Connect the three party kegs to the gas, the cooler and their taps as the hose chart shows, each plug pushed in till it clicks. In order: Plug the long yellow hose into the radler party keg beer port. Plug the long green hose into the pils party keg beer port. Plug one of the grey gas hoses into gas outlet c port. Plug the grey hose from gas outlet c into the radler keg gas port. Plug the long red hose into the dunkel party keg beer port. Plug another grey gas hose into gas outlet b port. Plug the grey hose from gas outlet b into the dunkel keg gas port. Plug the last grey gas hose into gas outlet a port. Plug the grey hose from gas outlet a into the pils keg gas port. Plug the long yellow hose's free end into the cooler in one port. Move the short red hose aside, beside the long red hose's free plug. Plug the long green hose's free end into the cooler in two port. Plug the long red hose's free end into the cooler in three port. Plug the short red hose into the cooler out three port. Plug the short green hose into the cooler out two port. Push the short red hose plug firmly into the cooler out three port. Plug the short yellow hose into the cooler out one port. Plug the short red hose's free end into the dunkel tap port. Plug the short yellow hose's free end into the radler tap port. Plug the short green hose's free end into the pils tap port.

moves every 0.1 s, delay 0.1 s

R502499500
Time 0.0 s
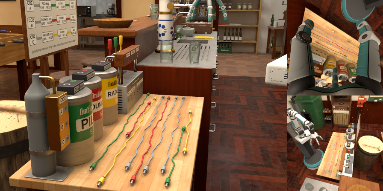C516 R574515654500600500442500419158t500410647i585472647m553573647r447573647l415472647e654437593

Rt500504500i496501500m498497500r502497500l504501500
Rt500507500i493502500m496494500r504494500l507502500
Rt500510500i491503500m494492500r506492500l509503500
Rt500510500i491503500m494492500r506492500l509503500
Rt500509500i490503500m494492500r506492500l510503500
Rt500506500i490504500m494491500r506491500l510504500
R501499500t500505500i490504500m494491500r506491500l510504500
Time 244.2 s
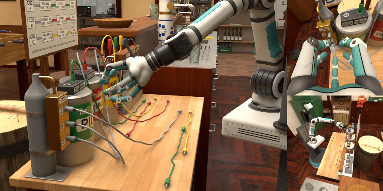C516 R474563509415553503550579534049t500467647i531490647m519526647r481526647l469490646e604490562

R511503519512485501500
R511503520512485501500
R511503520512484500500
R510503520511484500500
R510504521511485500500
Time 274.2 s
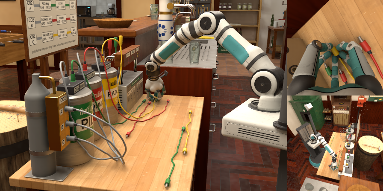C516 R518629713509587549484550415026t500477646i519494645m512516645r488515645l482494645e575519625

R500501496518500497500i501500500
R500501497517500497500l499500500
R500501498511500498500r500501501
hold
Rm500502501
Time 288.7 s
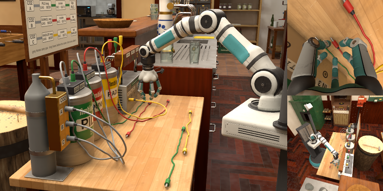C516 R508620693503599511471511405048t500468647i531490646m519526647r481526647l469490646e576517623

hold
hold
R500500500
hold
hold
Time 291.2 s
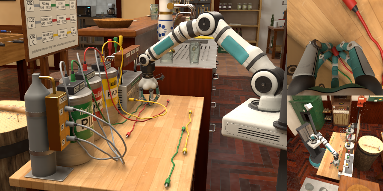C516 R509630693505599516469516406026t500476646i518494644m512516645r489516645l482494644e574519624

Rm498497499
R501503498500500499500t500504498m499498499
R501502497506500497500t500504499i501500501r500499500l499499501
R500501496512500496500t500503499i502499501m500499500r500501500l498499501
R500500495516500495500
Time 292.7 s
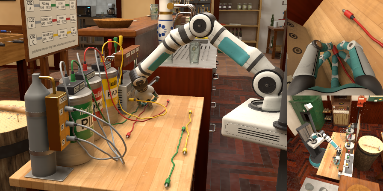C516 R508628690523569569478572435024t500477646i521493645m512515645r488515645l480494645e564520611

Rm500502501
hold
Rt500503499i495502499m497498499r502499500l504501499
Rt500508497i489504495m493492495r506493496l511503495
Rt500513493i482506490m489487490r510487491l517505490
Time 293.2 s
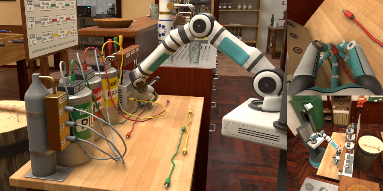C516 R508628690523569569478573435022t500479646i520493645m512514645r488514645l480494645e564520611

Rr510489491l515505491
Rt500508496i489504494m490490492r510490492l511504494
Rl511504494
hold
Rl512504493
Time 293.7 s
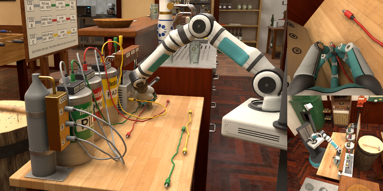C516 R508629691523568569478573435010t500487642i511496642m509509643r490510643l488496642e563521611

Ri489504493m490490492r510490492
Rt500507496
R501497500
R501493500
R501488500
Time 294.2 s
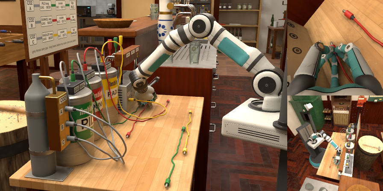C516 R508628691523568569478573435010t500487642i511496642m509509643r490510643l488496642e563521611

R501482500
R502477500
R501474500
R501479500
R501489500
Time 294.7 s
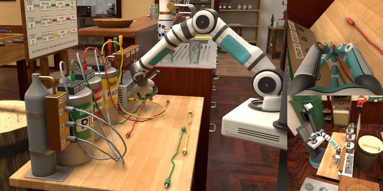C516 R508619690523568569478573435010t500487642i511496642m509509643r490510643l488496642e567516609

hold
R501499501
hold
hold
hold
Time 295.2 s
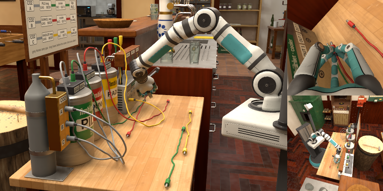C516 R508616691523568569478573435010t500487642i511496642m509509643r490510643l488496642e568515608

hold
hold
hold
hold
hold
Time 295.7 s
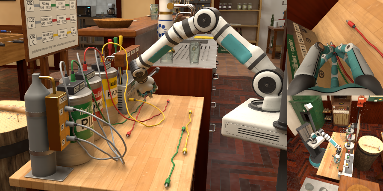C516 R508616691523568569478573435010t500487642i511496642m509509643r490510643l488496642e568515608

hold
R518499515499498500500
R535500531497496500500
R542500540496494501500
R538502539497493501500
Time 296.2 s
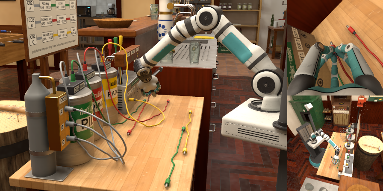C516 R515616697521570569480572433010t500488642i511496642m509509643r490510643l488496642e572512611

R527509535498495501500
R514517530499497501500
R508521528
R507519526
R506515520
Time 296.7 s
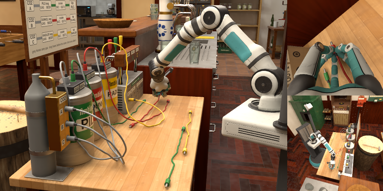C516 R527623715515572567485569429010t500488642i511496642m509509643r490510643l488496642e577514621

R504511513
R502506506
R501503501
hold
hold
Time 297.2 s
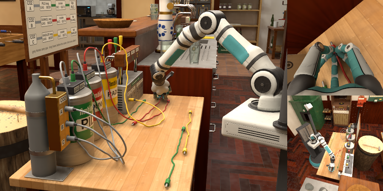C516 R529629722515572568484569430010t500488642i511496642m509509643r490510643l488496642e576518625

hold
Rt500505497i490503494m491491493r509491493l510504494
Rt500500501i498501499m496498498r504498498l503501499
Rt500493503i506498503m501506502r499505502l494498503
R501498500t500491504i509497505m503509504r497508504l491497504
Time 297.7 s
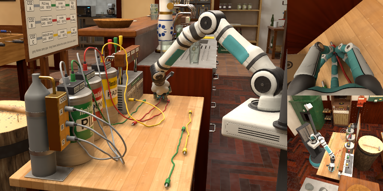C516 R529629722515572568484569430011t500487643i511496642m510509643r490510643l488496643e576518625

Rt500491503i510497504m503509503r497509503l491497503
Rt500496502i506498502m503508503r497508503
R501499500t500499500m503507502r497507502l498500501
R501498500m503507502
R501495499m503506502r497506502
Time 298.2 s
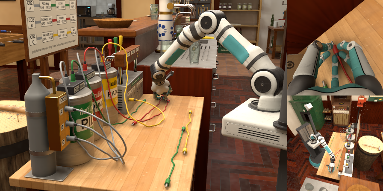C516 R529628722515572568484569430026t500478647i521493647m512516646r488516646l479493646e576518625

R501491499r498505502
R501488500t500496500i503499500m503505501r497504501l497499500
R501486500t500492501i506498500m503503500r497503500l493498500
R501486500t500490500i509497500m504504499r496504499l491497500
R501488500t500493500
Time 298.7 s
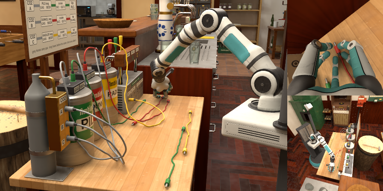C516 R529624722515572568484569430038t500474647i524492647m516523648r484523648l476493647e578516624

R501493500
R501496500l498499500
hold
hold
hold
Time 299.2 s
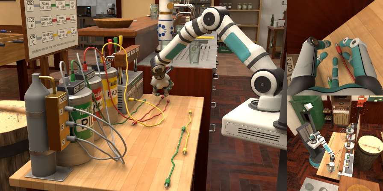C516 R529620722515572568484569430048t500468647i531490647m519526647r481526647l469490647e579514623

R503495495495499499500t500497500i503499500m502503500r498503500l497499500
R505490490489498498500t500493500i506498500m504506500r496506500l493498500
R506486486484497498500t500490500i509497500m506508500r494508500l491497500
R505487483482496499500t500489500i511496500m507509500r493509500l489497500
R504487481481495499500t500489500i512496500m507509500r493509500l489496500
